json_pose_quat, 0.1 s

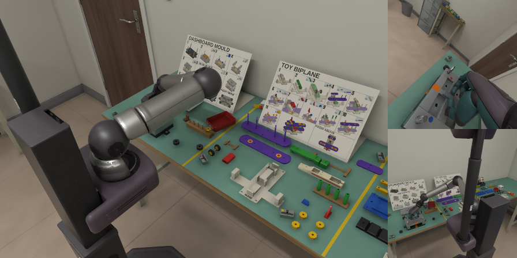R 454 353 68, 0 5 -100, -9 100 5, 6, tips 18 31 107, 18 59 109, 6 45 63, -10 43 56, -22 42 51. Base. Camera -234 -682 941, 53 57 -63, 69 -72 -8
{"arm": {"position": [0.454, 0.353, 0.068], "rotation": [0.001, 0.043, -0.999, -0.023], "gripper": 0.006, "thumb": [0.018, 0.031, 0.107], "index": [0.018, 0.059, 0.109], "middle": [0.006, 0.045, 0.063], "ring": [-0.010, 0.043, 0.056], "little": [-0.022, 0.042, 0.051]}, "base": [0.000, 0.000, 0.000]}

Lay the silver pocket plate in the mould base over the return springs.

{"arm": {"position": [0.459, 0.353, 0.117], "gripper": 0.030, "thumb": [0.016, 0.013, 0.111], "index": [0.015, 0.082, 0.113], "middle": [0.006, 0.044, 0.069], "ring": [-0.010, 0.040, 0.060], "little": [-0.021, 0.040, 0.054]}}
